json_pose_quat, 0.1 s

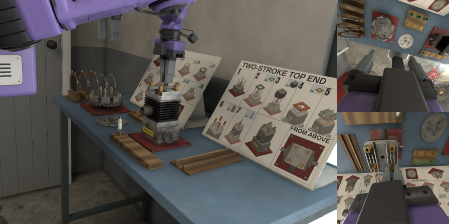R 543 -97 199, 0 0 -100, -8 100 0, 12. L 487 204 304, 0 0 -100, 0 -100 0, 94. Base. Camera -61 -867 371, 61 75 -28, 79 -61 8
{"right": {"position": [0.543, -0.097, 0.199], "rotation": [0.000, 0.042, -0.999, -0.002], "gripper": 0.012}, "left": {"position": [0.487, 0.204, 0.304], "rotation": [0.000, 1.000, -0.001, 0.001], "gripper": 0.094}, "base": [0.000, 0.000, 0.000]}

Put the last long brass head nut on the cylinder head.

{"right": {"position": [0.543, -0.098, 0.197], "rotation": [0.000, -0.267, -0.964, -0.002], "gripper": 0.000}, "left": {"position": [0.488, 0.204, 0.304]}}
